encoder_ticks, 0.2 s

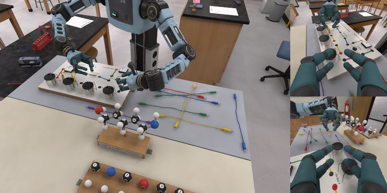R joints 67 31 -86 90 140 -32 13, 472 101 1019, -2 95 -31, 100 2 0, 24, tips 19 -20 131, 19 20 131, -19 20 131, -19 -20 131. L joints 8 53 4 89 -64 98 -172, 424 302 1018, 0 -88 -47, -100 0 0, 24, tips 19 20 131, 19 -20 131, -19 -20 131, -19 20 131. Torso joints 750. Base. Camera 883 814 1585, -55 -44 -70, -64 77 2
2808,2404,1065,3071,3636,1679,2197,24,19,-20,131,19,20,131,-19,20,131,-19,-20,131,2140,2655,2094,3064,1315,3158,93,24,19,20,131,19,-20,131,-19,-20,131,-19,20,131,750,0,0,2048

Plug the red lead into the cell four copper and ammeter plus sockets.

2809,2404,1064,3072,3635,1681,2198,24,19,-20,131,19,20,131,-19,20,131,-19,-21,131,2141,2656,2094,3063,1315,3159,92,24,19,20,131,19,-20,131,-19,-20,131,-19,20,131,750,-1,1,2049
